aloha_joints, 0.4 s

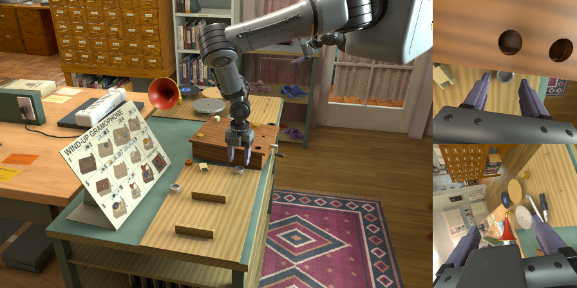R joints 1 54 -33 132 18 -58 131, 505 -258 345, 88 -2 -47, -47 -7 -88, 94. L joints 72 44 -123 100 -47 -19 -109, 363 264 68, 0 0 -100, -94 -33 0, 52. Torso joints 655. Base. Camera -389 1195 798, 60 -64 -49, -73 -68 -1
[1.265, 0.776, -2.141, 1.747, -0.817, -0.335, -1.904, 0.55, 0.014, 0.936, -0.581, 2.302, 0.318, -1.020, 2.278, 1.00, 0.655, 0.000, 0.000, 0.000]

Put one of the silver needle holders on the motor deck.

[1.202, 0.733, -2.148, 1.659, -0.757, -0.332, -1.940, 0.55, 0.014, 0.935, -0.581, 2.301, 0.319, -1.020, 2.277, 1.00, 0.655, 0.000, 0.000, 0.000]
